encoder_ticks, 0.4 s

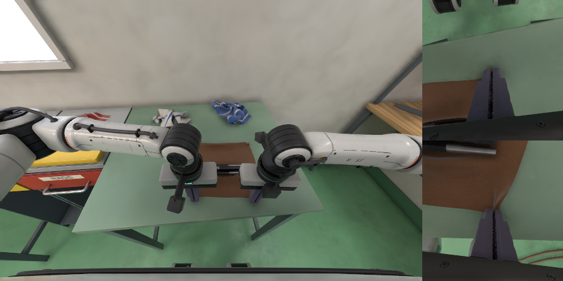R joints 74 42 -85 132 -103 93 91, 310 -136 864, 0 0 -100, -4 -100 0, 2. L joints 80 24 -91 123 80 -90 -80, 314 52 864, 0 0 -100, -3 100 0, 3. Torso joints 349. Base. Head 0 48. Camera 148 0 1316, 67 0 -74, 0 -100 0
2893,2529,1078,3549,881,3110,3083,2,2962,2326,1009,3442,2953,1020,1138,3,349,0,0,2048,2047,2595

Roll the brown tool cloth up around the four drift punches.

2924,2523,1112,3515,958,3134,3052,4,2987,2328,1039,3413,3021,1005,1105,5,351,0,0,2048,2047,2595
